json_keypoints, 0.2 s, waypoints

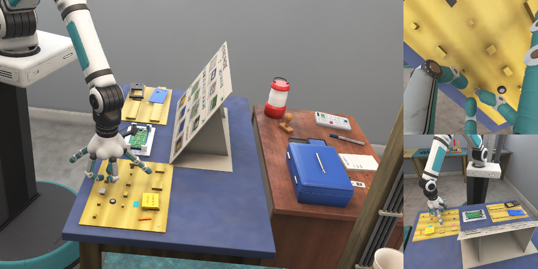R 546 -265 38, 0 1 -100, 23 -97 -1, 25, tips 0 -21 133, 113 -36 129, 12 16 132, -12 16 132, -112 -37 129. Base. Camera 1024 -1135 786, -21 84 -51, 94 31 12
{"arm": {"points": [546.2, -266.4, 157.8, 540.8, -243.5, 38.0, 550.9, -287.2, 37.6], "thumb": [0.0, -20.6, 132.7], "index": [113.0, -36.5, 129.1], "middle": [12.1, 16.5, 132.3], "ring": [-11.8, 16.4, 132.2], "little": [-112.5, -36.6, 129.3]}, "base": [0.0, 0.0, 0.000]}

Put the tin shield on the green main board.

{"arm": {"points": [550.8, -294.4, 154.7, 545.4, -272.1, 34.8, 555.3, -315.9, 34.6], "thumb": [0.0, -20.6, 132.1], "index": [112.3, -36.6, 129.2], "middle": [12.2, 16.6, 132.2], "ring": [-11.9, 16.5, 132.1], "little": [-113.0, -36.7, 129.7]}, "base": [0.0, -0.1, 0.000]}
